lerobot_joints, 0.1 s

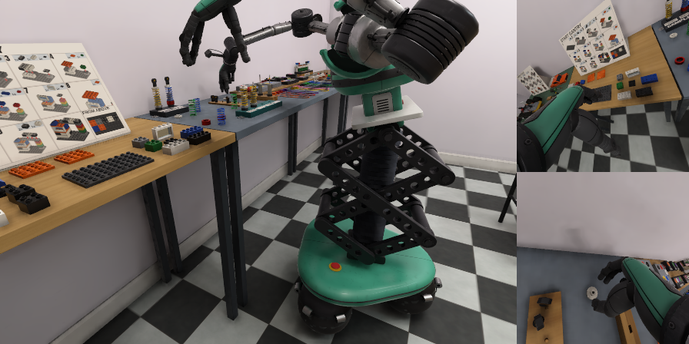R joints 126 37 -124 79 72 -75 97, 674 -292 848, 0 0 -100, 62 -78 0, 39, tips 15 20 125, 24 74 125, 7 74 125, -10 40 66, -22 39 59. L joints 120 114 -68 130 92 -89 27, 361 431 1021, -1 -1 -100, -98 -19 1, 96, tips 15 12 123, 21 -106 124, 4 -106 125, -13 -107 122, -28 -104 102. Torso joints 148. Base. Camera 90 1010 1042, 28 -87 -41, -95 -30 -3
{"right_j1.pos": 125.5, "right_j2.pos": 36.9, "right_j3.pos": -123.9, "right_j4.pos": 79.5, "right_j5.pos": 72.2, "right_j6.pos": -74.5, "right_j7.pos": 97.3, "right_grip.pos": 41, "right_thumb_x.pos": 15.1, "right_thumb_y.pos": 20.0, "right_thumb_z.pos": 124.5, "right_index_x.pos": 24.0, "right_index_y.pos": 74.3, "right_index_z.pos": 125.5, "right_middle_x.pos": 6.5, "right_middle_y.pos": 73.8, "right_middle_z.pos": 125.3, "right_ring_x.pos": -9.6, "right_ring_y.pos": 40.3, "right_ring_z.pos": 66.0, "right_little_x.pos": -21.5, "right_little_y.pos": 38.6, "right_little_z.pos": 59.4, "left_j1.pos": 119.7, "left_j2.pos": 113.8, "left_j3.pos": -67.9, "left_j4.pos": 130.1, "left_j5.pos": 92.2, "left_j6.pos": -88.9, "left_j7.pos": 27.2, "left_grip.pos": 100, "left_thumb_x.pos": 15.1, "left_thumb_y.pos": 12.0, "left_thumb_z.pos": 123.1, "left_index_x.pos": 21.1, "left_index_y.pos": -105.7, "left_index_z.pos": 124.2, "left_middle_x.pos": 4.0, "left_middle_y.pos": -106.2, "left_middle_z.pos": 125.3, "left_ring_x.pos": -12.5, "left_ring_y.pos": -106.9, "left_ring_z.pos": 121.6, "left_little_x.pos": -28.1, "left_little_y.pos": -104.4, "left_little_z.pos": 102.2, "t1.pos": 147.8, "forward.pos": 0.0, "left.pos": 0.0, "turn_left.pos": 0.0}

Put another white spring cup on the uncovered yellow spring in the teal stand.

{"right_j1.pos": 123.5, "right_j2.pos": 36.7, "right_j3.pos": -124.0, "right_j4.pos": 79.2, "right_j5.pos": 71.0, "right_j6.pos": -73.2, "right_j7.pos": 98.6, "right_grip.pos": 41, "right_thumb_x.pos": 15.3, "right_thumb_y.pos": 20.3, "right_thumb_z.pos": 124.5, "right_index_x.pos": 24.0, "right_index_y.pos": 74.3, "right_index_z.pos": 125.4, "right_middle_x.pos": 6.5, "right_middle_y.pos": 73.1, "right_middle_z.pos": 125.2, "right_ring_x.pos": -9.6, "right_ring_y.pos": 40.4, "right_ring_z.pos": 66.0, "right_little_x.pos": -21.3, "right_little_y.pos": 38.6, "right_little_z.pos": 59.5, "left_j1.pos": 119.6, "left_j2.pos": 113.8, "left_j3.pos": -67.9, "left_j4.pos": 130.1, "left_j5.pos": 92.2, "left_j6.pos": -88.9, "left_j7.pos": 27.2, "left_grip.pos": 100, "left_thumb_x.pos": 15.1, "left_thumb_y.pos": 12.0, "left_thumb_z.pos": 123.1, "left_index_x.pos": 21.1, "left_index_y.pos": -105.7, "left_index_z.pos": 124.2, "left_middle_x.pos": 4.0, "left_middle_y.pos": -106.2, "left_middle_z.pos": 125.3, "left_ring_x.pos": -12.5, "left_ring_y.pos": -106.9, "left_ring_z.pos": 121.6, "left_little_x.pos": -28.1, "left_little_y.pos": -104.4, "left_little_z.pos": 102.2, "t1.pos": 147.8, "forward.pos": -0.1, "left.pos": 0.0, "turn_left.pos": 0.0}
